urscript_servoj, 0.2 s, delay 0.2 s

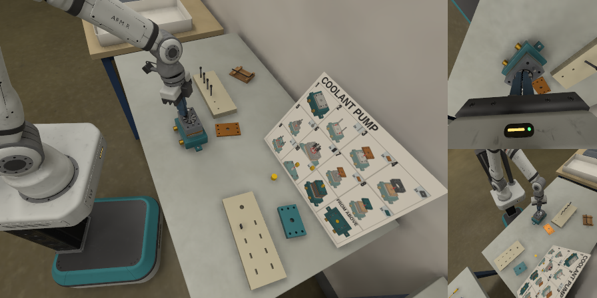R joints -27 15 120 -9 41 58, 465 183 118, 12 -6 -99, 41 91 0, 3. Torso joints 485. Base. Camera 526 -362 693, 9 56 -83, 100 -8 5
servoj([-0.4775, 0.2540, 2.0977, -0.1598, 0.7155, 1.0133])
rq_move(248)
set_torso([0.485])
set_base([0.000, 0.000, 0.0000])

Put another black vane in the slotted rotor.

servoj([-0.4858, 0.2540, 2.1043, -0.1576, 0.7095, 1.0204])
rq_move(255)
set_base([0.000, 0.000, -0.0003])
